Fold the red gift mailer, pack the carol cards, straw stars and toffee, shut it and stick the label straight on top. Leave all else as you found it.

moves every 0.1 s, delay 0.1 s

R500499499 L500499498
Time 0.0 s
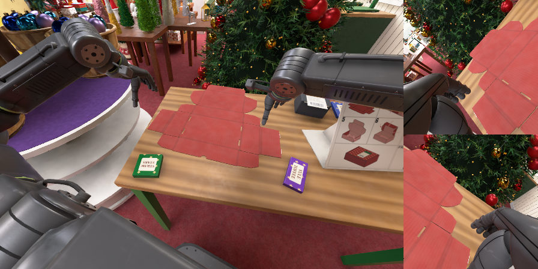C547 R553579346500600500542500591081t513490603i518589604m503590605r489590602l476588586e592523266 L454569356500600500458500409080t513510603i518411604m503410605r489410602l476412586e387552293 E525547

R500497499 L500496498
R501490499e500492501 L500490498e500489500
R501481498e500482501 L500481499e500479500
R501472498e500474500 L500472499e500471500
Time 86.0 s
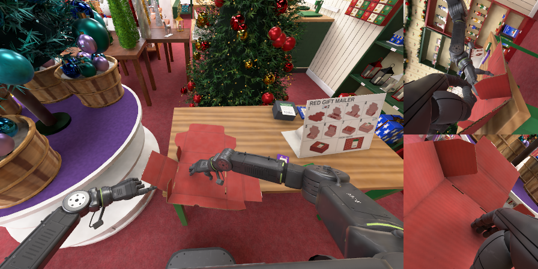C549 R498668330497600502404497526081t514492602i518589604m503590605r490590602l476587586e582599290 L441648307532581549411544487000t527434579i524407602m504466554r491468549l481468546e394605214 E497549

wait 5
Rt502502500
hold
Rt502502501m503493503
L500500500
hold
Rt501502501
hold
Rm503493501
hold
hold
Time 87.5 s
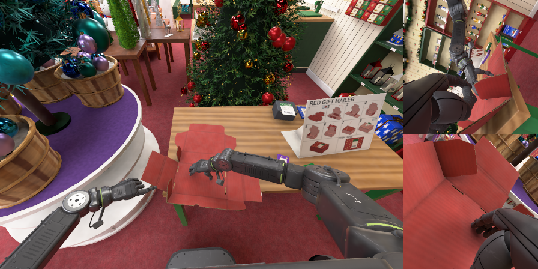C549 R498668330497600502404497526081t514492603i518589604m503590606r490590602l476587586e582599289 L441648307532581549411544487000t527434579i524407602m504466554r491468549l481468546e394605214 E497549

Rt501502500
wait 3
Lt500502502m500501500
Lt499515515i498501501m500502511r500502504l501501501
Lt495536525i496502502m500489536r500501525l501504514
Lt491558523i495503502m499460548r498474550l500493535
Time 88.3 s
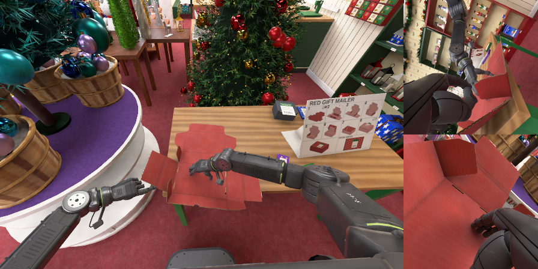C549 R498668330498600502404497526081t514492602i518589604m503590605r490590602l476587586e582599290 L441648307532581549411544487000t527438584i524407602m504467557r492469550l481469546e394605214 E497549

Lt489554511i496503501m499451536r498450547l496463542
Lt489542499m499461514r498443524l494444525
Lt493523496m500480501l496452503
Rm502492502 Lm500488499r500484498l498476495
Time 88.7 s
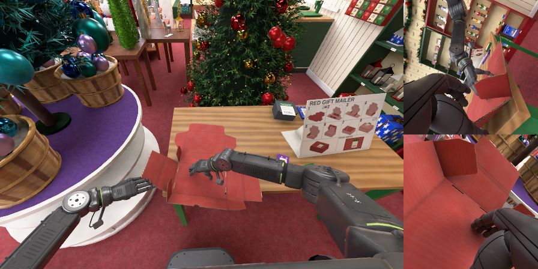C549 R498668330498600502404497526081t514492602i518589604m503590605r490590602l476587586e582599290 L441648307532581549411544487075t514503605i518411604m503420606r489419604l478427591e394605214 E497549

Ll500491496
R502501496498499499500 L507496501501501499500m500496500
R503486496498498500500e506491504 L519490503502501497500e501503504
R507473498497499500500m503492502 L530483505503502495500
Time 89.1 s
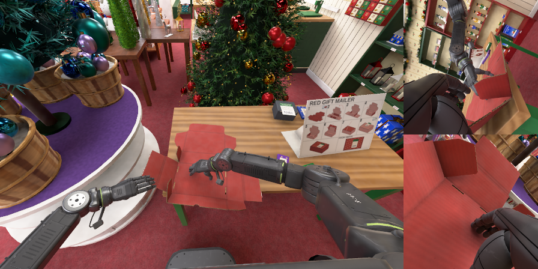C549 R499668330498600501404497526081t514492602i518589604m503590605r490590602l476587586e582599289 L442648307533580550411544487080t513510603i518411604m504411605r489410602l477413586e394605214 E497549

R514466503t499498501m501498500 L536478506504502493500
R526472506499501498500t498496501m499505499 L537476507505502493500
R539482510499503496500m498506498 L535476510506501493500
R548489512499504494500m498505499 L528480510505501494500
